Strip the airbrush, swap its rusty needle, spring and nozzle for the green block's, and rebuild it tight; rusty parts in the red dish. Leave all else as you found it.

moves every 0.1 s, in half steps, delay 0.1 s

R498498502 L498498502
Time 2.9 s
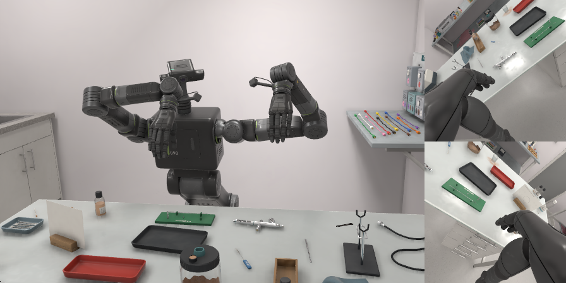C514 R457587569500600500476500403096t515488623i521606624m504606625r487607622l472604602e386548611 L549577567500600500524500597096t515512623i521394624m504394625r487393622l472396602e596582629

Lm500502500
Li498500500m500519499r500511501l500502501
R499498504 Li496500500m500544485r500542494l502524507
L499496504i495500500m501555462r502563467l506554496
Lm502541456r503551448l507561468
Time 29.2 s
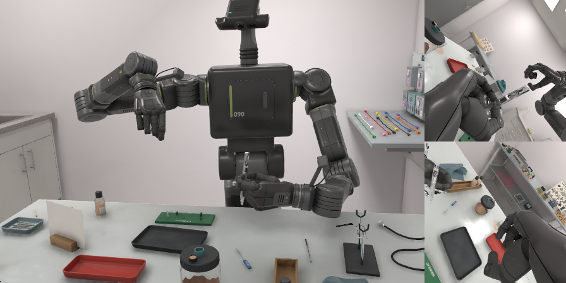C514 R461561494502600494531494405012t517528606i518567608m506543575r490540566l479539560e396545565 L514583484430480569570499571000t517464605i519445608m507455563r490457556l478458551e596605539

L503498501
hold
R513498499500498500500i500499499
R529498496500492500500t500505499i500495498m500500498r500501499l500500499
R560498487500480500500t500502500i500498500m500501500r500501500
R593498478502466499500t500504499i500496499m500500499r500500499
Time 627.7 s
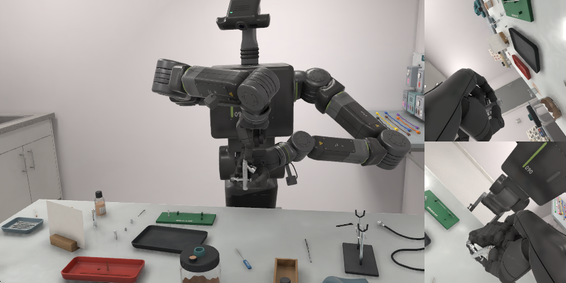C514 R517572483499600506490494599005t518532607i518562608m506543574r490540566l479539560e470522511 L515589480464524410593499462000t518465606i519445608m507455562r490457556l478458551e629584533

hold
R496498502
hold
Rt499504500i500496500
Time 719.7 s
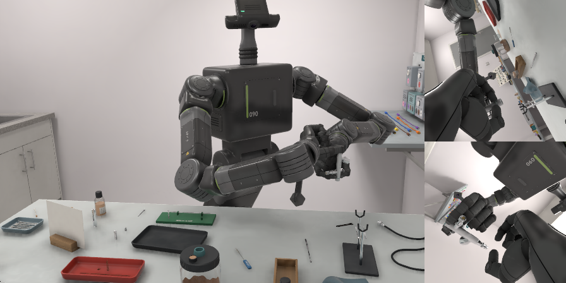C514 R576567491593500536464493593007t517531606i518563607m506543574r490540566l479539559e485589495 L578589490518529406598500519000t518465606i519445608m507455562r489457555l477458551e646581596

B500500454
B500500443
B500500434
B500500428
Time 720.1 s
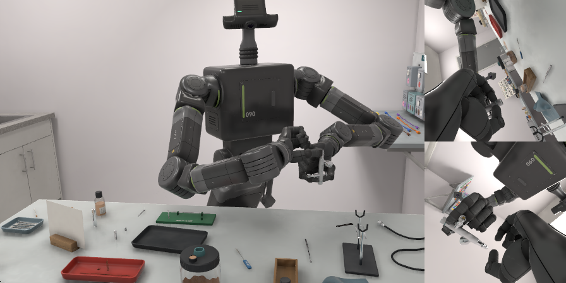C514 R561567485598500522478493597007t517531606i518563607m506543574r490540566l479539559e473589501 L563589484504529404600500504000t518465606i519445608m507455562r489457555l477458551e645581581

B500500424
B500500424
B500500426
B500500431
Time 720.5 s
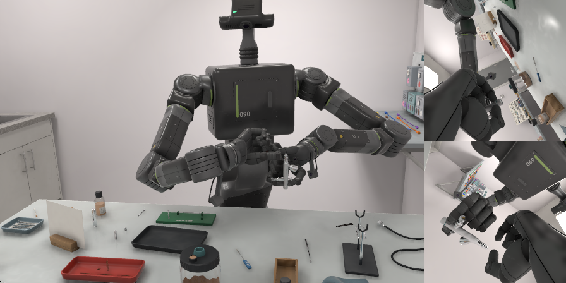C514 R536567481600500500500493600007t517531606i518563607m506543574r490540566l479539559e454589516 L538589480483529406598500482000t518465606i519445608m507455562r489457555l477458551e640581556

B500500438
B500500449
B500500462
B500500474
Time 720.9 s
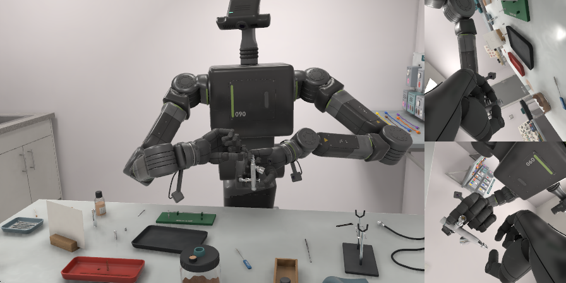C514 R517567482598500483517493598007t517531606i518563607m506543574r490540566l479539559e442589531 L519589480467529410594499466000t518465606i519445608m507455562r489457555l477458551e632581537

B500500488
hold
hold
R501492502 B500500500
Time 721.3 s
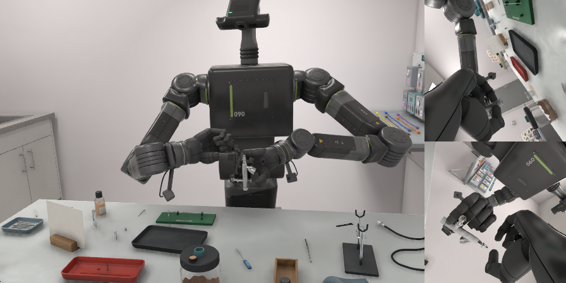C514 R514567482598500479521493598007t517531606i518563607m506543574r490540566l479539559e439589536 L515589480464529411593500462000t518465606i519445608m507455562r489457555l477458551e629581532

R501484502503502503500
R502478504512510508500
R502476505523518512500
R502482505536528521500
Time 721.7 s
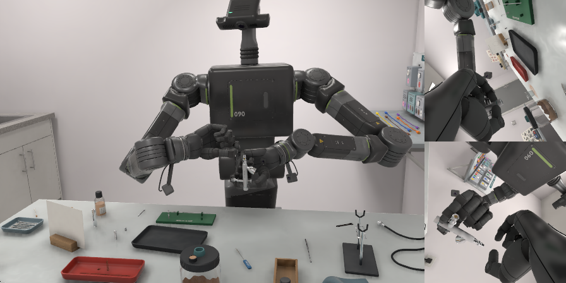C514 R514564482597505475525488596007t517531606i518563607m506543574r490540566l479539559e438588536 L515589480464529411593500462000t518465606i519445608m507455562r489457555l477458551e629581532

R506486504547534527500
R508490503553538531500e445472520
R508492503555540530500e445460514
R507494501556542532500
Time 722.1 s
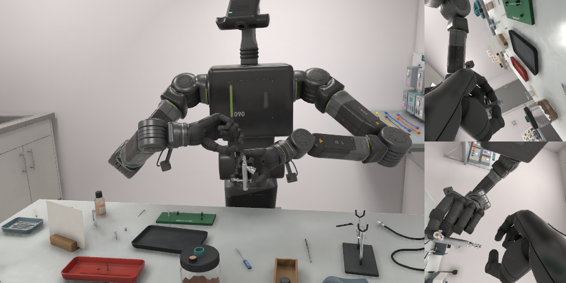C514 R514563482584535459552466578007t517531606i518563607m506543574r490540566l479539559e429585540 L515589481464529411593500462000t518465606i519445608m507455562r489457555l477458551e629581532

R509494500555542530500
R510494498556542532500
R510496498556540532500
R510498498556540532500
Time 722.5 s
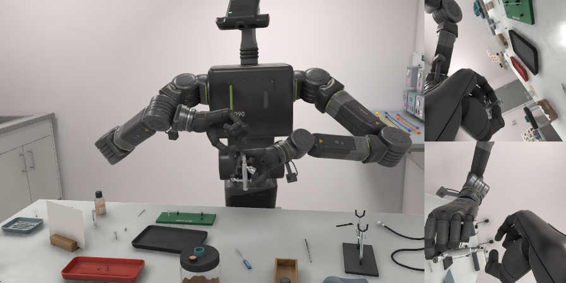C514 R515564481559568458580457543007t517531606i518563607m506543574r490540566l479539559e420574539 L515589480464529411593500462000t518465606i519445608m507455562r489457555l477458551e629581532

R510500498556542532500
R510500498556542532500
R509500496555542530500
R507502495552540529500
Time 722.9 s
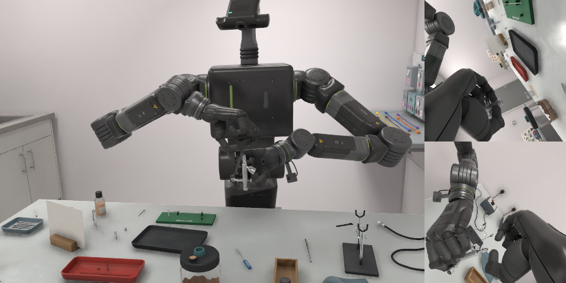C514 R516566481530593477595469501007t517531606i518563607m506543574r490540566l479539559e421559532 L515589480464529411593500462000t518465606i519445608m507455562r489457555l477458551e629581532

R507504495547534527500
R505504498536526521500
R504502500522518514500e517472484
R501498502510510507500
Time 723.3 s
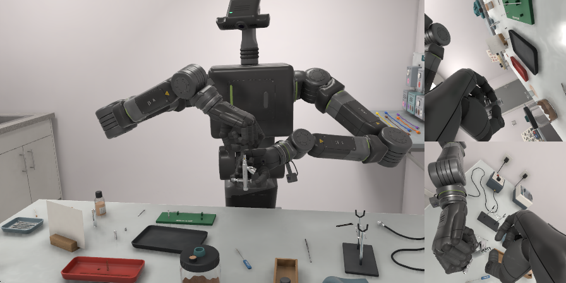C514 R516567480511599502596490473007t517531606i518563607m506543574r490540566l479539559e427550524 L515589480464529411593500462000t518465606i519445608m507455562r489457555l477458551e629581532

hold
hold
hold
hold
R501500502500486500500 L500498500496500502500
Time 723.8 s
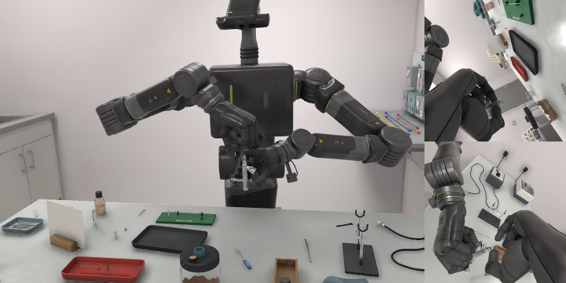C514 R516567480509599504595492470007t517531606i518563607m506543574r490540566l479539559e428548523 L515589481464529411593500462000t518465606i519445608m507455562r489457555l477458551e629581532

R502500504498470501500 L499498498493500503500
R503502503497444499500 L498498496491500504500
R503502503496422500500 L498498496491500504500
R503502503494404501500
